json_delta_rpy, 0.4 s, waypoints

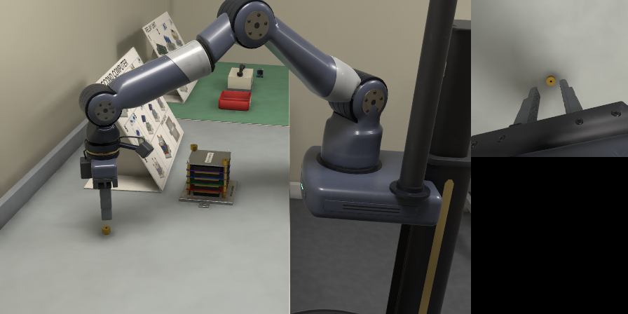R 589 324 57, 0 0 -100, -33 94 0, 36. Base. Camera 263 1322 605, 6 -92 -38, -100 -8 4

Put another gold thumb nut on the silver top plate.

{"arm": {"position": {"x": 0.7, "y": 2.4, "z": -41.8}, "rotation": {"roll": 0.1, "pitch": 0.0, "yaw": 2.1}}, "base": {"forward": 0.0, "left": 0.1, "turn_left": 0.0}}
